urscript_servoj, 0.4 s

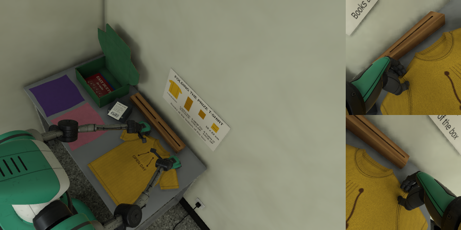R joints 56 9 -51 41 25 -47 31, 676 -121 15, 0 0 -100, 100 1 0, 25, tips 15 30 122, 21 68 125, 4 71 125, -12 69 122, -28 71 109. L joints 58 12 -60 43 30 -47 37, 672 127 15, 0 1 -100, -100 -1 0, 25, tips 15 -29 123, 21 -69 125, 4 -70 125, -12 -69 121, -27 -70 109. Torso joints 323. Base. Camera 45 -425 1534, 48 31 -82, 74 -64 19
servoj([0.9786, 0.1513, -0.8894, 0.7099, 0.4302, -0.8207, 0.5493]) # right
rq_move(189) # right
set_thumb([0.015, 0.030, 0.122]) # right
set_index([0.021, 0.068, 0.125]) # right
set_middle([0.004, 0.071, 0.125]) # right
set_ring([-0.012, 0.069, 0.122]) # right
set_little([-0.028, 0.071, 0.109]) # right
servoj([1.0116, 0.2120, -1.0402, 0.7584, 0.5174, -0.8211, 0.6381]) # left
rq_move(188) # left
set_thumb([0.015, -0.029, 0.123]) # left
set_index([0.021, -0.069, 0.125]) # left
set_middle([0.004, -0.070, 0.125]) # left
set_ring([-0.012, -0.069, 0.121]) # left
set_little([-0.027, -0.070, 0.109]) # left
set_torso([0.323])
set_base([0.000, 0.000, 0.0000])

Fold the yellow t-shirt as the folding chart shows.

servoj([0.9801, 0.1438, -0.8903, 0.6875, 0.4309, -0.8067, 0.5446]) # right
rq_move(239) # right
set_thumb([0.016, 0.040, 0.121]) # right
set_index([0.021, 0.060, 0.123]) # right
set_middle([0.004, 0.065, 0.123]) # right
set_ring([-0.012, 0.063, 0.122]) # right
set_little([-0.028, 0.065, 0.109]) # right
servoj([1.0120, 0.2010, -1.0412, 0.7351, 0.5187, -0.8110, 0.6326]) # left
rq_move(226) # left
set_thumb([0.016, -0.037, 0.122]) # left
set_index([0.021, -0.062, 0.124]) # left
set_middle([0.004, -0.065, 0.124]) # left
set_ring([-0.012, -0.063, 0.121]) # left
set_little([-0.027, -0.065, 0.109]) # left
set_base([0.000, 0.000, -0.0001])
